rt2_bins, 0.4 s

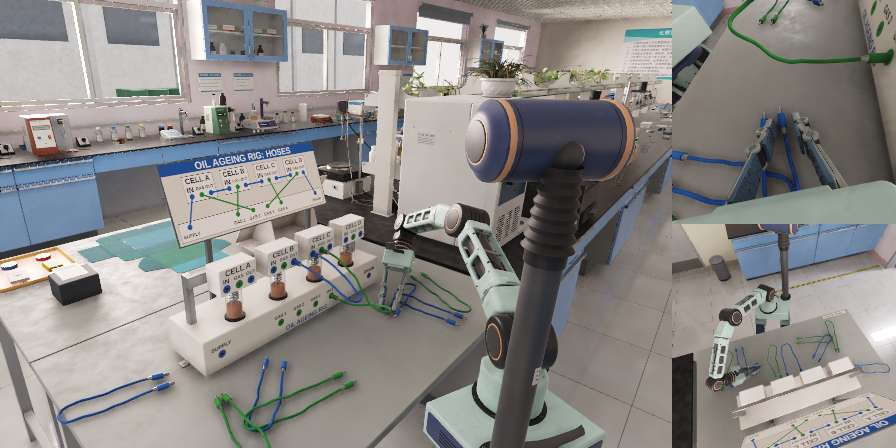R 534 -35 24, -47 53 -71, 75 66 0, 30. Base. Camera -441 663 727, 83 -43 -34, -45 -89 2

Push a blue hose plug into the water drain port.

0 128 128 128 128 128 128 255 128 128 128
